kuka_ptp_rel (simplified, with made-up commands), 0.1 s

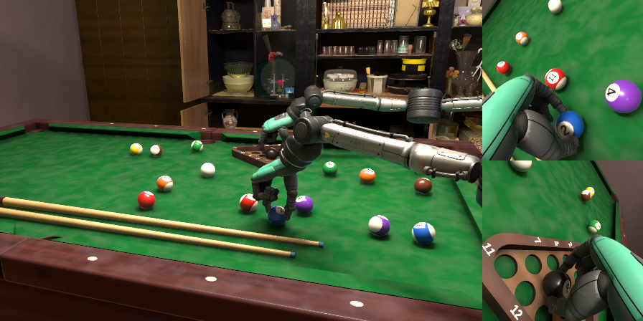R joints 106 29 -64 50 52 -55 6, 860 -268 34, 16 -18 -97, 97 20 12, 23, tips 16 20 125, 16 71 125, 6 45 63, -10 43 56, -22 42 51. L joints 115 47 -85 83 82 -55 8, 734 187 33, 0 1 -100, -88 48 0, 23, tips 15 -19 124, 15 -70 125, 6 -44 72, -10 -40 64, -21 -39 58. Torso joints 21. Base. Camera 547 988 396, 30 -91 -29, -95 -31 -2

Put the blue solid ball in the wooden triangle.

R: GRIP(8.3)
L: GRIP(7.9)
L: SET_thumb({thumb_x 0.2, thumb_y -0.9, thumb_z -0.3})
L: SET_index({index_x 0.8, index_y 1.3, index_z 0.3})
L: SET_middle({middle_x 0.0, middle_y 0.0, middle_z -1.3})
L: SET_ring({ring_x 0.0, ring_y 0.1, ring_z -1.3})
